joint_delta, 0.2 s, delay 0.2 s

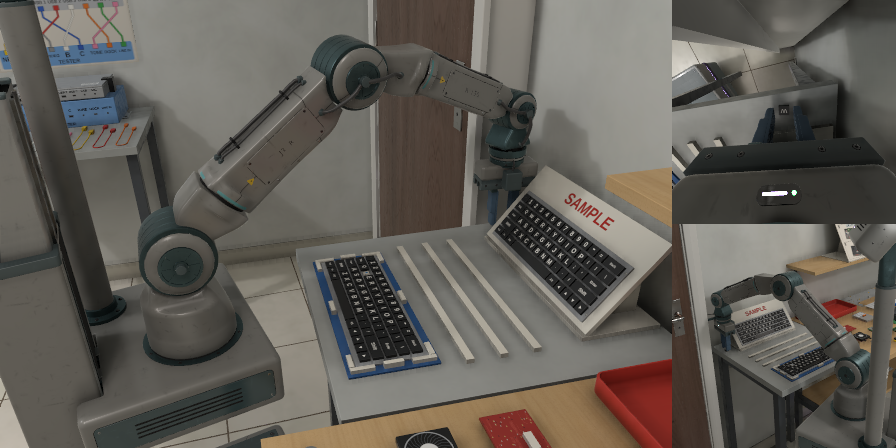R joints 6 46 8 69 -6 66 -69, 692 -20 23, 0 0 -100, 94 -34 0, 26. Torso joints 346. Base. Camera -25 -799 518, 37 82 -44, 90 -43 -5

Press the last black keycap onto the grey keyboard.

R500503499508500489503500 B500500500
